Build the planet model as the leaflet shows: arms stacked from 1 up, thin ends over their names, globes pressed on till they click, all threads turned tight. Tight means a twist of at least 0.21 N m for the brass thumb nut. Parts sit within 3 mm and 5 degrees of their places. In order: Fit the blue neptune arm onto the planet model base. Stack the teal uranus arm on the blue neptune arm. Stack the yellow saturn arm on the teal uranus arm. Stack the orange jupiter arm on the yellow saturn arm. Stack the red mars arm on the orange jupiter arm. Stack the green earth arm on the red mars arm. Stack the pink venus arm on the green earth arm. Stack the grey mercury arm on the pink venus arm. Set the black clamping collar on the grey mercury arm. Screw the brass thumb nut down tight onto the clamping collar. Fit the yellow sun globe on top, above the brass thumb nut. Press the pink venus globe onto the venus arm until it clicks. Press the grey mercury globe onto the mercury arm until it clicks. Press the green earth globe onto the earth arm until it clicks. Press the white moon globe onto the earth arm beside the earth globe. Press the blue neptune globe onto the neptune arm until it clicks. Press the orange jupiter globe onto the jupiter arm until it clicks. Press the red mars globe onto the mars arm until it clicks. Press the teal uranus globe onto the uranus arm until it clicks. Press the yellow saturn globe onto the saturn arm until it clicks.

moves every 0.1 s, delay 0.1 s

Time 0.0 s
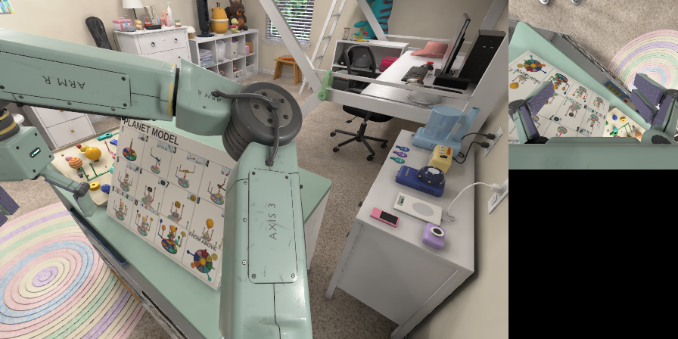C537 R416573314500600500400500493120e502538325

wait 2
B500501499
B500503499
B500504499
B500505498
B500507497
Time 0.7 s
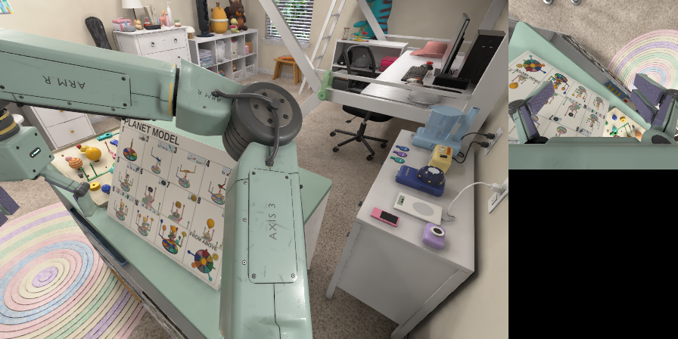C537 R416573314500600500400500493120e502538325

B500508496
B499510496
B499511496
B500512496
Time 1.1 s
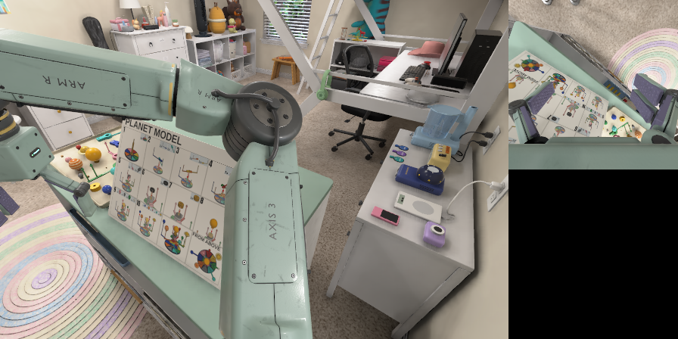C537 R416573314500600500400500492120e502538325

B500513495
B500514494
B499516493
B499518493
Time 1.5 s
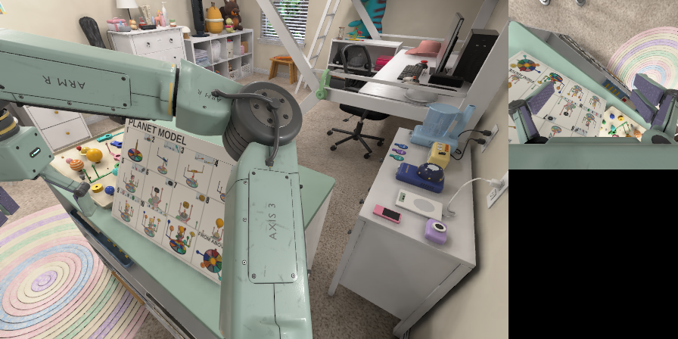C537 R416573314500600500400500492120e502538325

B499518493
B500519492
B500521491
B499522491
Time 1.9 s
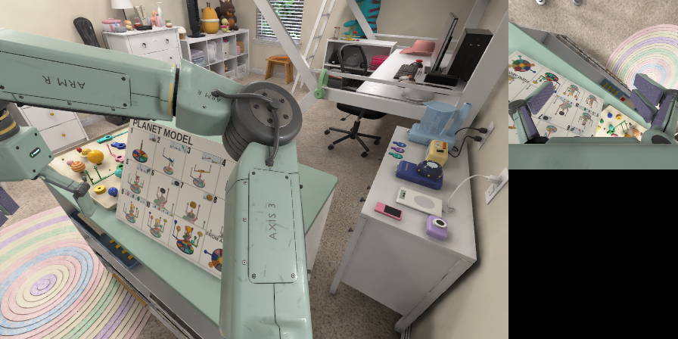C537 R416573314500600500400500492120e502538325

B499523491
B499525490
B500525490
B500526489
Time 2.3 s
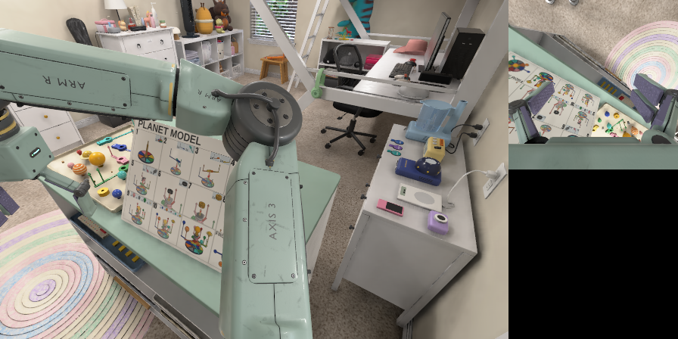C537 R416573314500600500400500492120e502538325

B499527489
B499529488
B499531488
B499531488
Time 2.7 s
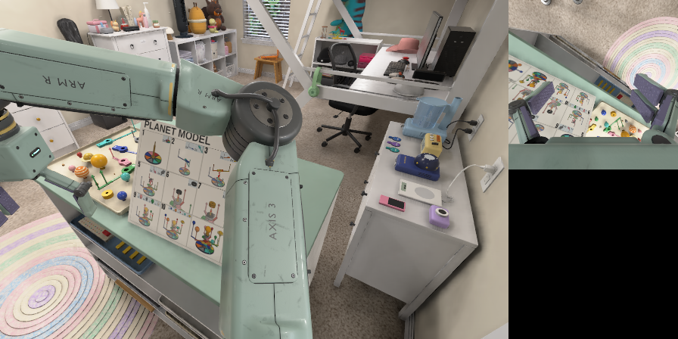C537 R416573314500600500400500493120e502538325

B499531487
B499532486
B500533486
B500535486
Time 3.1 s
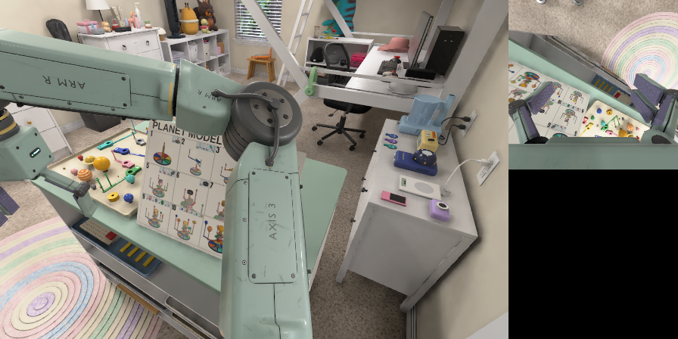C537 R416573314500600500400500492120e501538325

B499536486
B499536486
B499537485
B499539484
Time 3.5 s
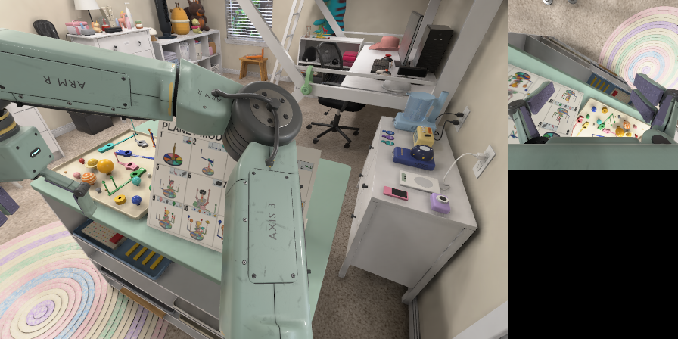C537 R416573314500600500400500492120e502538325

B499539484
B499539484
B499540484
B499541484
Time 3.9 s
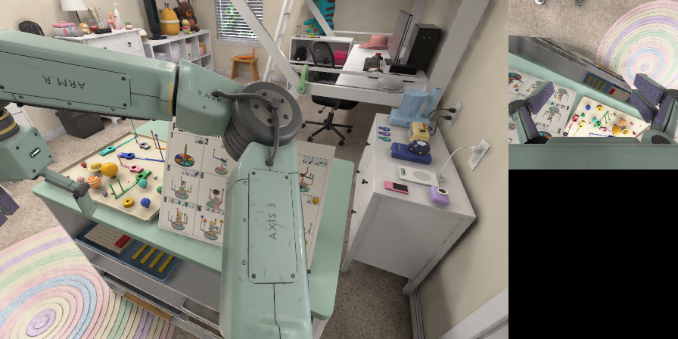C537 R416573314500600500400500492120e502538325

B499541483
B500542482
B500544482
B499544483
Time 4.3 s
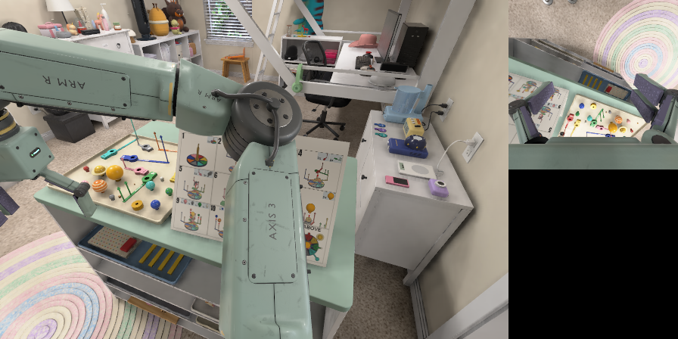C537 R416573314500600500400500493120e502538325

B499544482
B499544482
B499545482
B499546481
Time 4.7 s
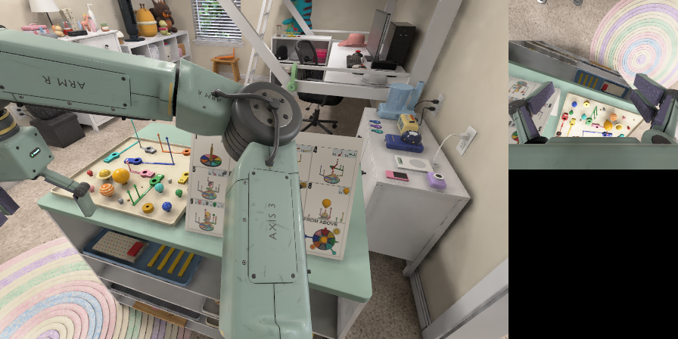C537 R416573314500600500400500492120e501538325

B499546481
B499547481
B499546482
B499547481
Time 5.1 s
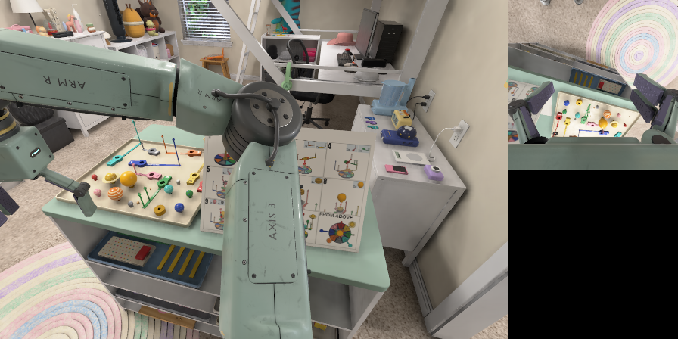C537 R416573314500600500400500493120e502538325

B499548480
B499548480
B500548481
B500548481
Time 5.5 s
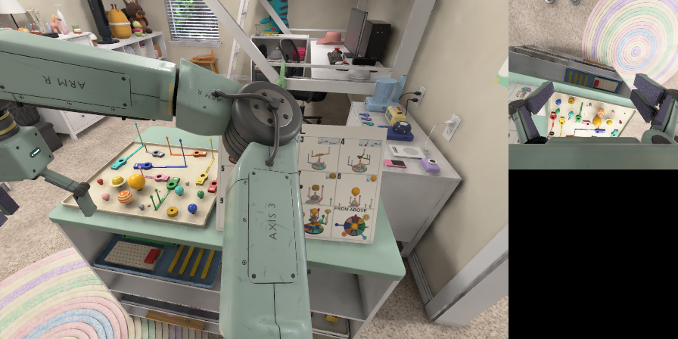C537 R416573314500600500400500492120e502538325

B499547481
B499547480
B499548480
B499547481
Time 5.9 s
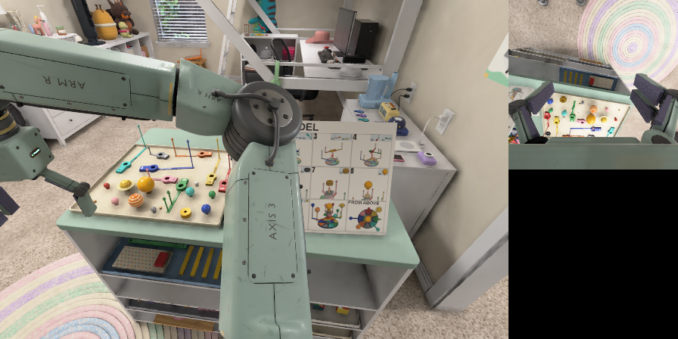C537 R416573314500600500400500493120e502538325

B499548481
B499548481
B499548480
B499547481
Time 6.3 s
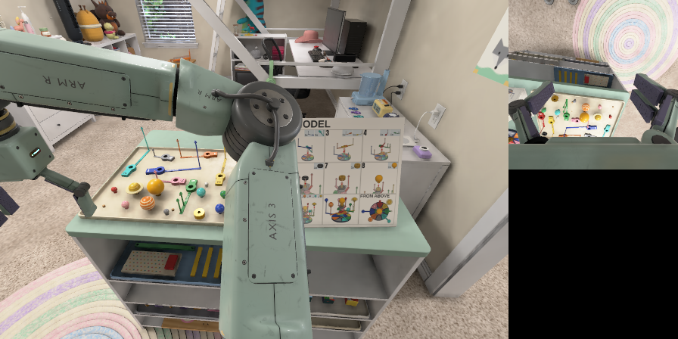C537 R416573314500600500400500493120e502538325

B499547481
B499548481
B499546481
B499545481
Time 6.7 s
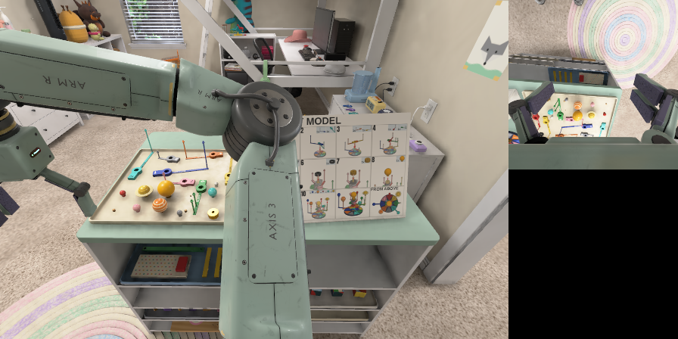C537 R416573314500600500400500493120e501538325

B499546481
B499546482
B500545482
B500544482
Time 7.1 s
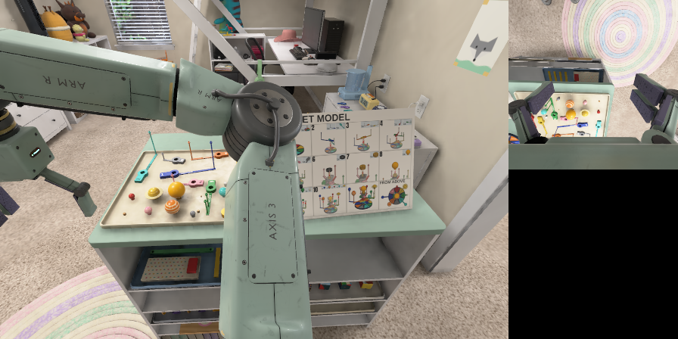C537 R416573314500600500400500493120e501538325

B499543482
B499543483
B499543483
B499542483
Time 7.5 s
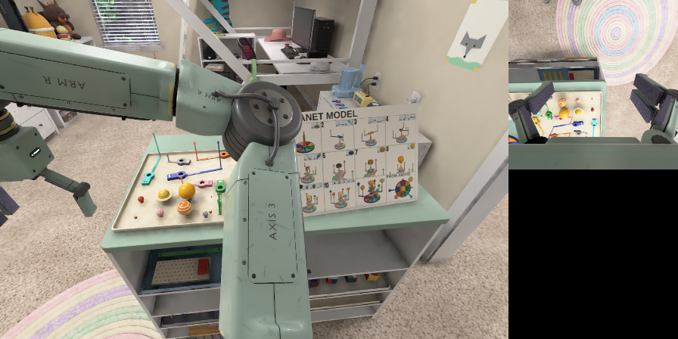C537 R416573314500600500400500493120e502538325

B499541483
B499540483
B499540484
B499540484
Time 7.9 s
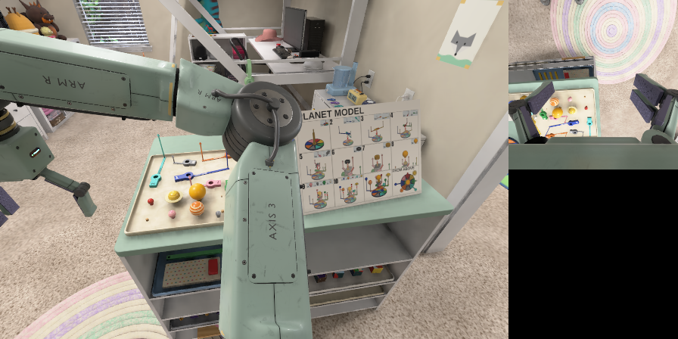C537 R416573314500600500400500492120e502538325

B499538485
B499537485
B500537485
B500536485
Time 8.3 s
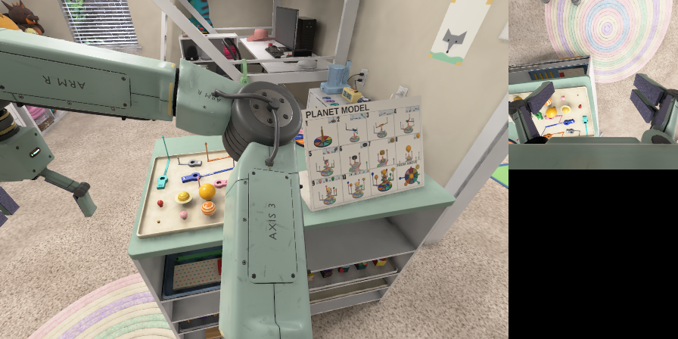C537 R416573314500600500400500492120e502538325

B499535486
B499533487
B499533487
B499533486
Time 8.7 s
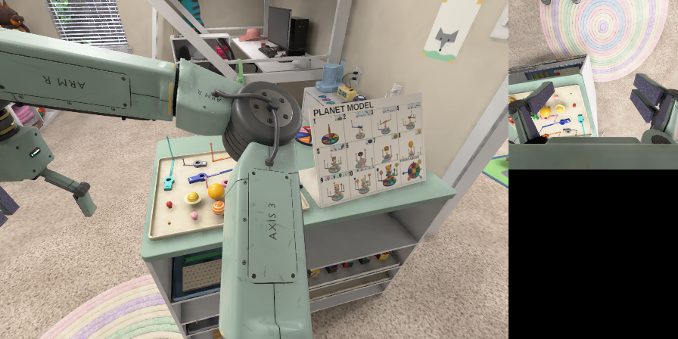C537 R416573314500600500400500492120e502538325

B499532487
B499530488
B499529488
B500528488
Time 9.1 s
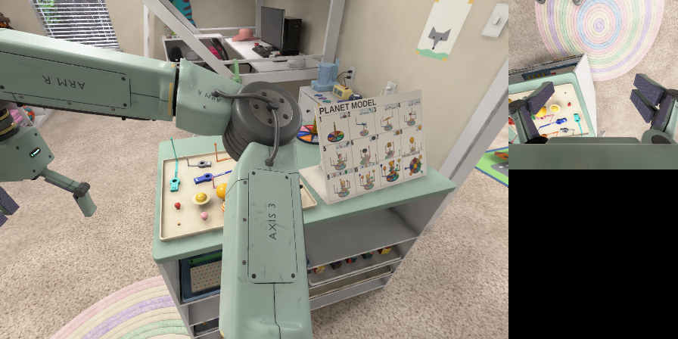C537 R416573314500600500400500492120e502538325

B500527489
B499525490
B499524490
B499523491
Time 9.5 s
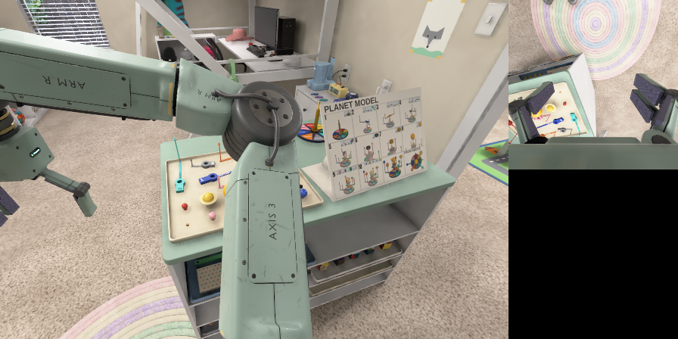C537 R416573314500600500400500493120e502538325

B500522491
B500521491
B499520492
B499519493
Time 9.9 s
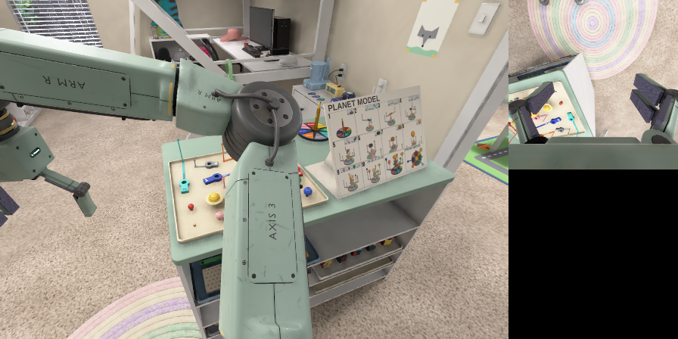C537 R416573314500600500400500492120e502538325

B499518493
B500516493
B500515494
B500513495
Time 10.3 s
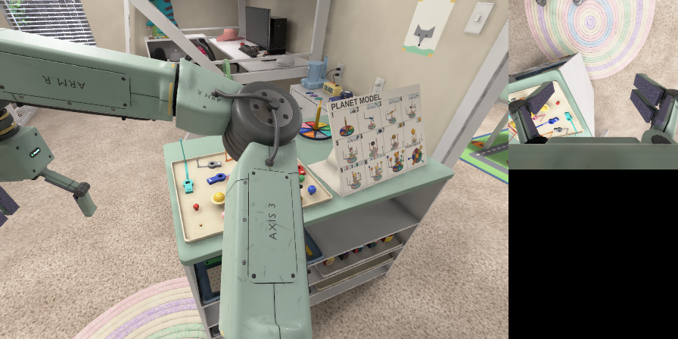C537 R416573314500600500400500492120e502538325

B499512495
B499511495
B500510496
B500508497
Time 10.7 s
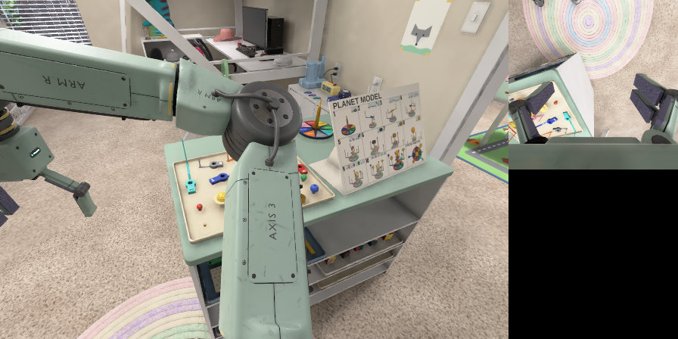C537 R416573314500600500400500492120e502538325

B500507497
B500506497
B500505498
B500503499
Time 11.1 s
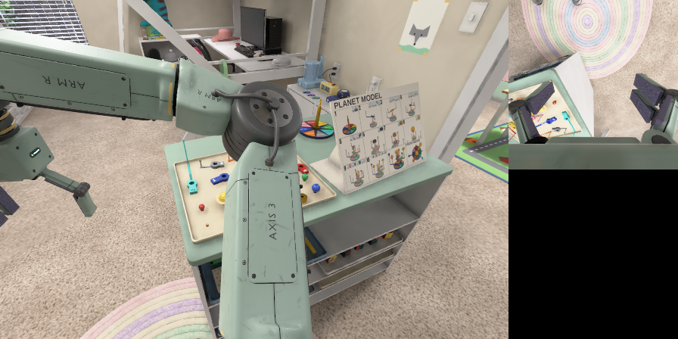C537 R416573314500600500400500492120e502538325

hold
hold
hold
hold
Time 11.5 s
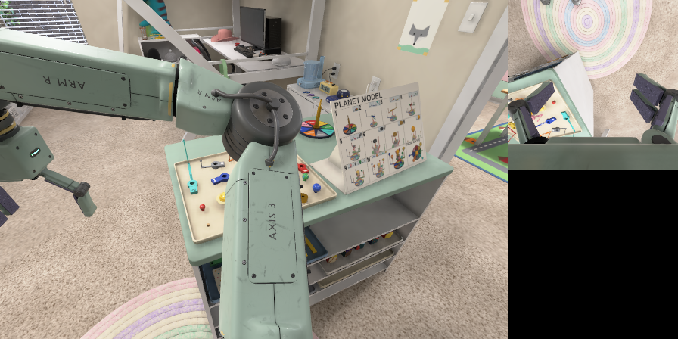C537 R416573314500600500400500492120e502538325

R500496501500500500460
R502492503500500500460
R506493509500502500460
R510498517500506500460
R514504525500515500460
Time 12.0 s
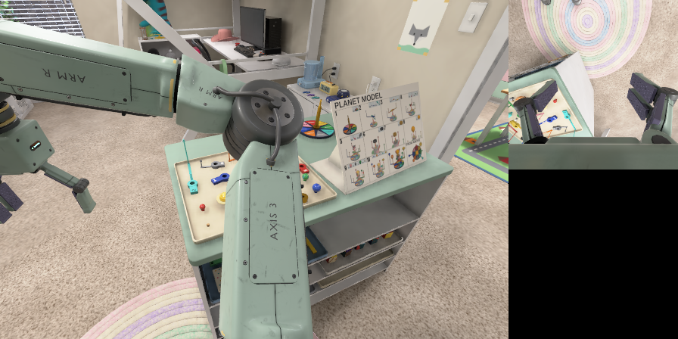C537 R417571315500600500400500493112e503538325

R517509530500524500460
R518513532500532500460
R518515532500538500460
R518515531500541500466e517506500
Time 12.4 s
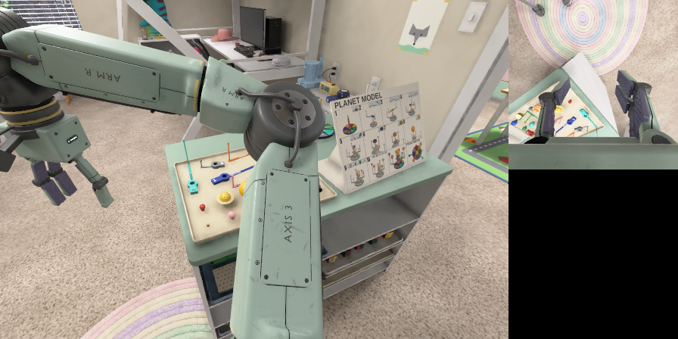C537 R424574328500600500403500526073e511538324

R517514529500541500500e515510502
R516515528500541500500e513505500
R514514526501541500500
R514513525501541500500e510505500
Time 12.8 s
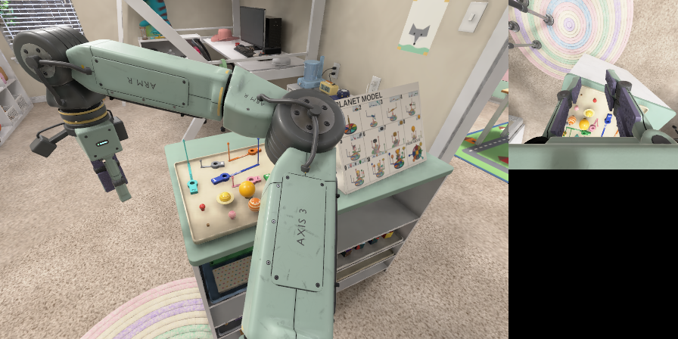C537 R432580341500600499436500577038e518540324

R514513524500541500500e509511503
R513514523500541500500e508505500
R513513523501542499500e507498497
R513512522501542500500e506502499
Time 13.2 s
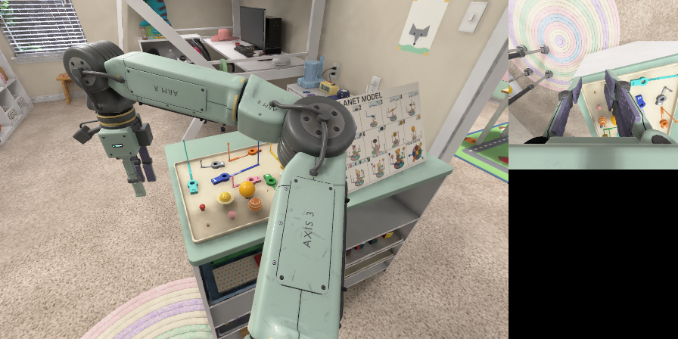C537 R438586351500600500493500600039e522543324

R513512523500542500500e506510503
R513513523500542500500e505509503
R513513523500542500500
R513513523501542500500
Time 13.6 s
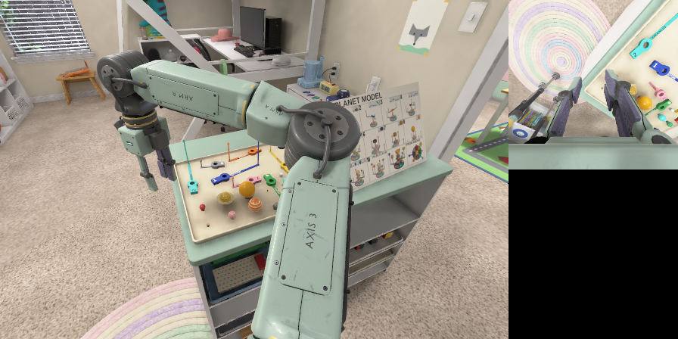C537 R442591360500600500546500589039e524545324

R513512523501541500500
R514513524500542500500e503510503
R514514524500542500500e503515505
R514515524501541500500e502509503
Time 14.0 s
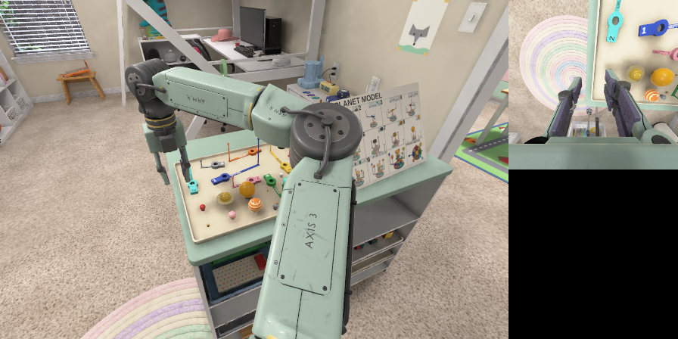C537 R449597372500600500593500538039e526547325

R514514524501541500500
R514514526500541500500
R516516528500541500500
R517518529501541500500
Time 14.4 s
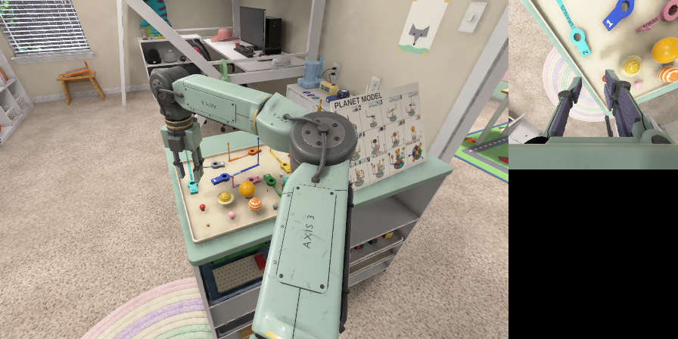C537 R455603382500600500597500477039e525549326

R517518530501539500500
R517519530500535499500
R516519528500528500500
R514518525501518500500
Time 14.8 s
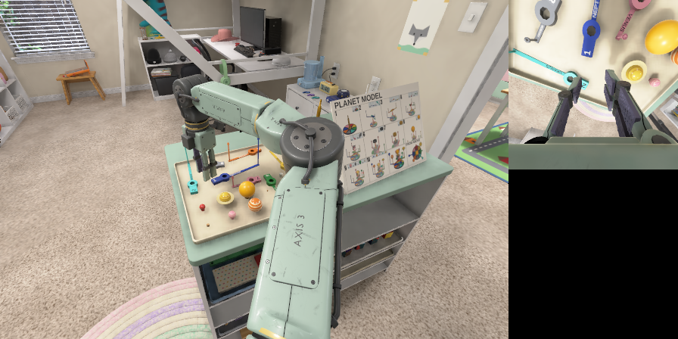C537 R462611395500600499569500428039e523553328

R511516520501507500500
R507513513
R504509507
R501504502
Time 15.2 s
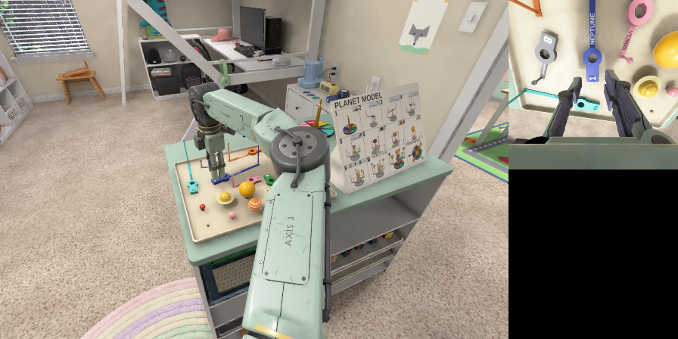C537 R468618404500600500556500417039e520558330

hold
R500500500
hold
hold
hold
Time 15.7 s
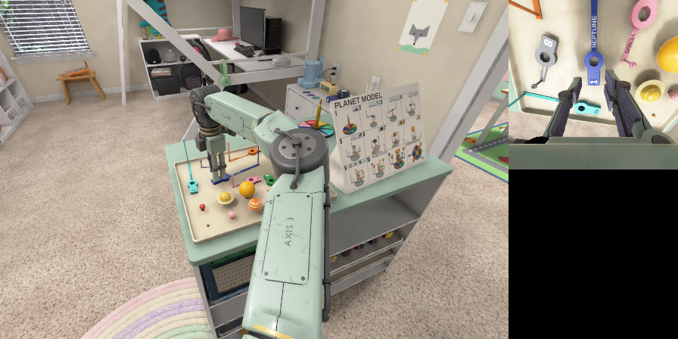C537 R468620404500600500557500417039e520559330

R499503499
R497507498
R497512497
R498515497
R499513498
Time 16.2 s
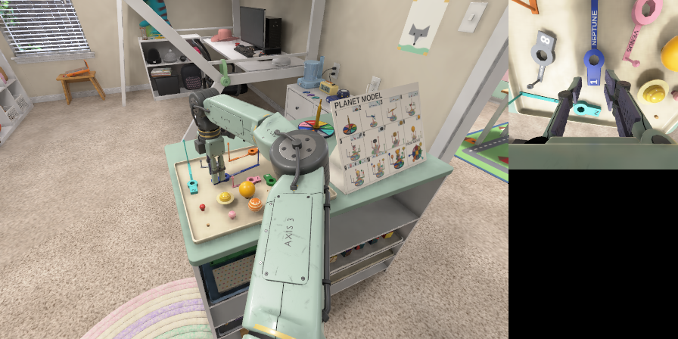C537 R467622404500600500557500418039e520560331

R499509500
R500504500
hold
hold
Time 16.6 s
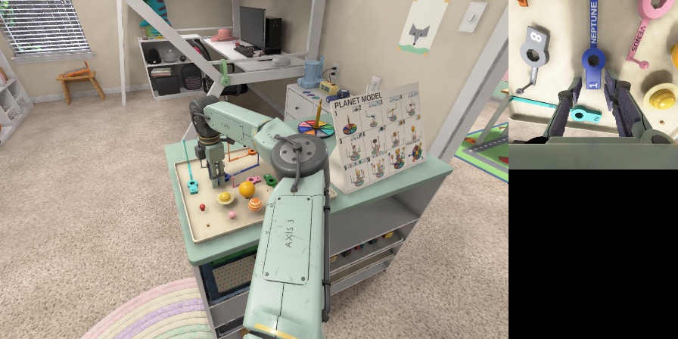C537 R467626403500600500557500418039e521561331

R500500501500500500481
hold
R500500500
hold
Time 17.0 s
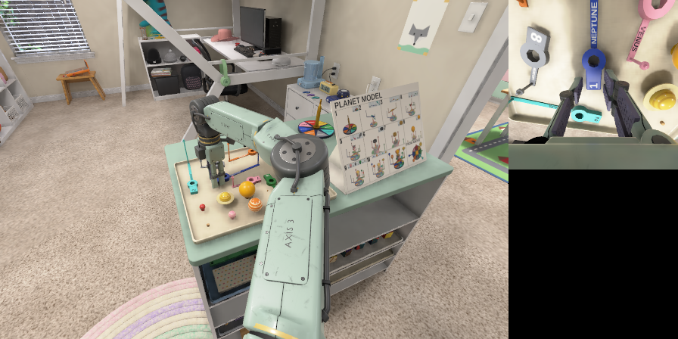C537 R467626403500600500557500418035e521561331

hold
hold
hold
R500500500500500500494
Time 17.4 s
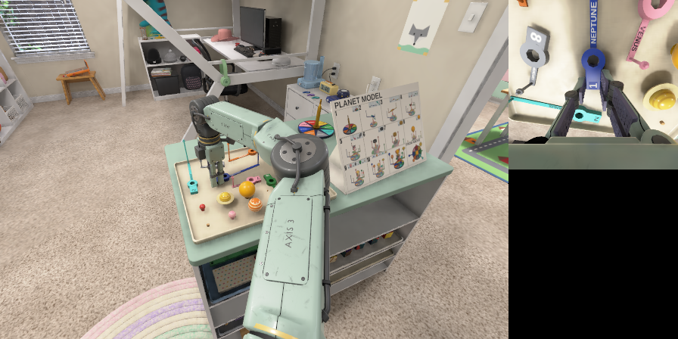C537 R467626403500600500557500418024e521561331

hold
hold
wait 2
R500495500
R500489500
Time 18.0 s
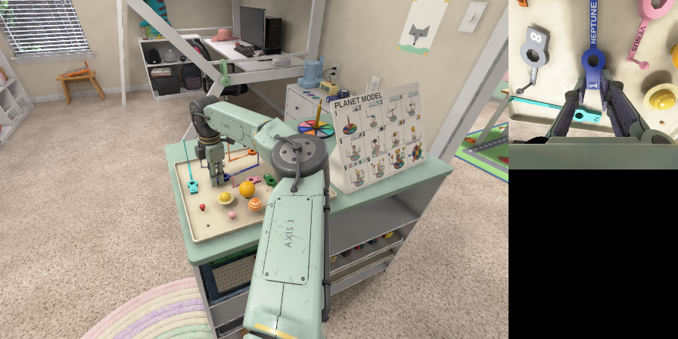C537 R467626403500600500557500418023e521561331

R500481500
R500474500
R500466500
R500458500
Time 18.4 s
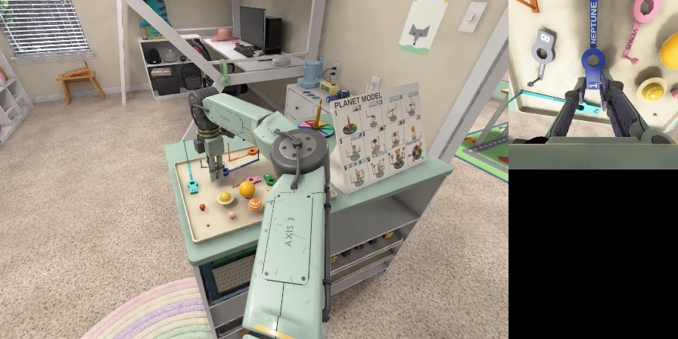C537 R467621403500600500557500418023e520558330

R500449500
R500444500
R500441500
R500441499
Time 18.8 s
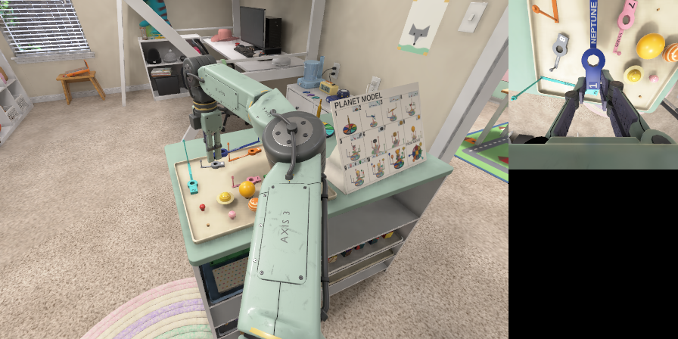C537 R467601403500600500557500418023e516549328

R500441500
R500443500
R499460500
R500475500
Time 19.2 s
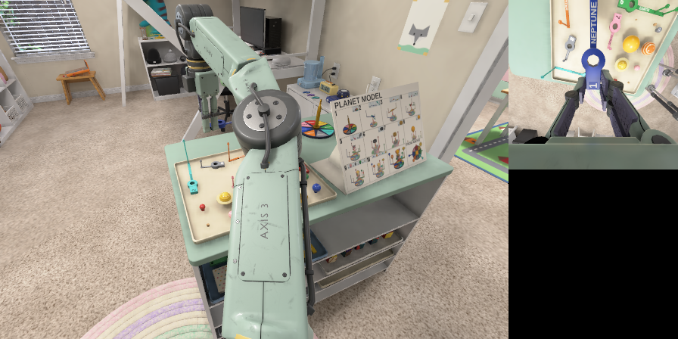C537 R467575403499600500557500418023e504541326

R500483501
R500485501
R500486500499500499500e454505496
R500487499500500499500e454506495
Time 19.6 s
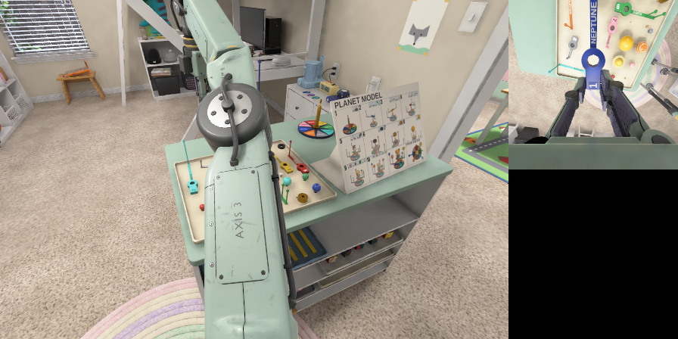C537 R467563403499600500557500418023e493539325

R499493499501500499500e474504496
Re494502498
R500500500
hold
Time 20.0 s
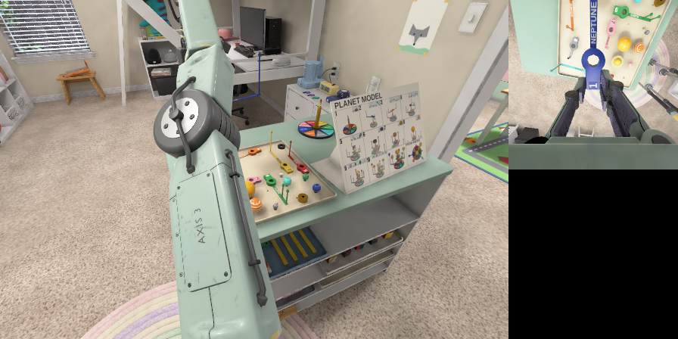C537 R467559403500600501557500418023e481541324

hold
R501501500e505498500
R505506500499502500500e530491502
R509506496500504500500e559487502
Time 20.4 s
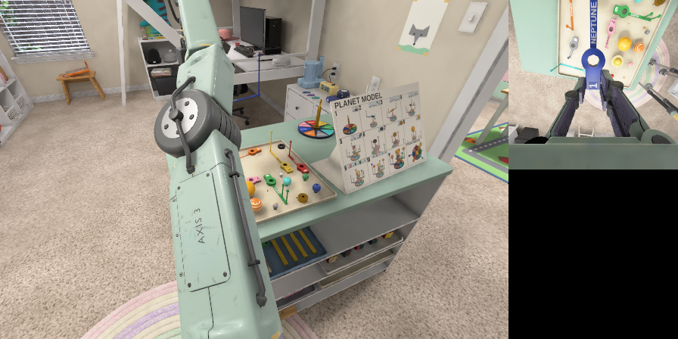C537 R467559403500600500557500418023e481540324

R516505490501508501500e572488498
R522507485501512501500
R532515480500517501500
R539519476499520501500
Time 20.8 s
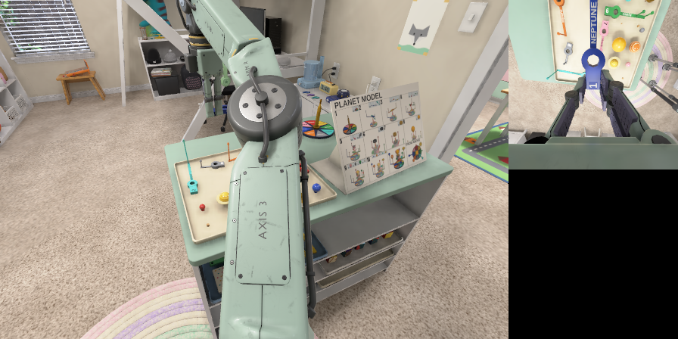C537 R473563399501600501547501412023e508535323

R545519473499522501500e565503480
R547518471499524501500e562508478
R548517472499525500500e555507474
R547515472499525500500e548510475
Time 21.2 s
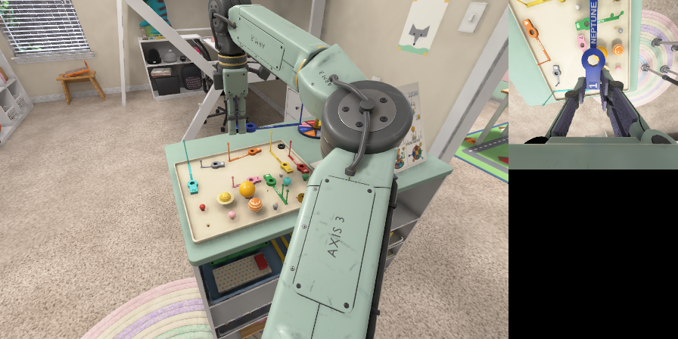C537 R491571388500600502517502401023e537535314

R543513474499523500500e541510475
R538511477498519500500
R531508481498516500500
R524506486499513500500
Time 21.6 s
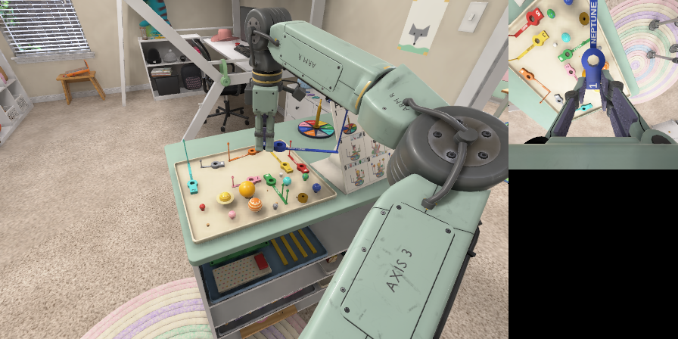C537 R507575379500600502487502401023e555538302

R516504491500508500500
R510502494500505500500
R505501497
R502500499499501500500
